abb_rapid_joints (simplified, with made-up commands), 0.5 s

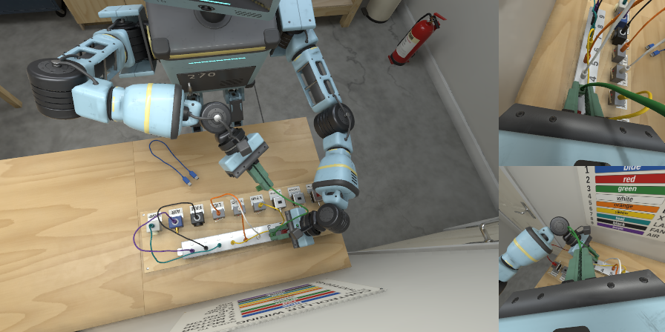R joints 144 20 -107 108 60 -45 75, 548 59 1205, 70 50 -50, 58 -81 1, 3. L joints 95 19 -65 46 105 -77 -69, 658 95 971, 1 -68 -73, -100 -1 0, 13. Torso joints 454. Base. Camera 706 -73 1847, -31 14 -94, 19 98 9
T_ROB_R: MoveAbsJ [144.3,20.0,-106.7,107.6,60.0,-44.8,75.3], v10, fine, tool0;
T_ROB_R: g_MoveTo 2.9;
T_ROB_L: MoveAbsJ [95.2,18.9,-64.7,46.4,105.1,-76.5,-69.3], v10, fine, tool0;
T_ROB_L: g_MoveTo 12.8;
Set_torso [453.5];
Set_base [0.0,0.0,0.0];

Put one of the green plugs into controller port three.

T_ROB_R: MoveAbsJ [144.3,20.1,-106.7,107.6,60.1,-44.7,75.3], v10, fine, tool0;
T_ROB_R: g_MoveTo 0.4;
T_ROB_L: MoveAbsJ [94.4,19.3,-64.6,47.0,104.9,-76.1,-69.6], v20, fine, tool0;
T_ROB_L: g_MoveTo 0.4;
